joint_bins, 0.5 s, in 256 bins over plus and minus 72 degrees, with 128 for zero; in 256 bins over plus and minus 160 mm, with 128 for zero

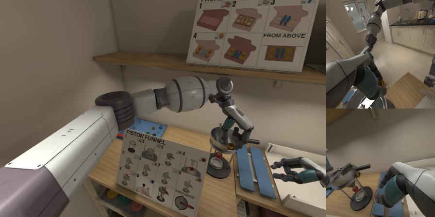R joints 58 100 -80 119 17 1 125, 518 -446 175, 27 71 -65, 93 -36 0, 10, tips 21 37 153, 23 80 154, 8 54 93. L joints 95 4 -85 72 122 -80 -51, 567 -251 268, -23 11 -97, 51 86 -2, 12, tips 23 -34 153, 24 -77 155, 9 -56 79. Torso joints 553. Base. Camera 139 9 695, 85 9 -52, 10 -99 0

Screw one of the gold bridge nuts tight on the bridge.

128 128 128 128 128 128 128 22 128 128 128 128 128 128 128 128 128 128 128 128 128 128 128 128 33 127 129 128 127 123 128 128 128 132 128 128 128 128
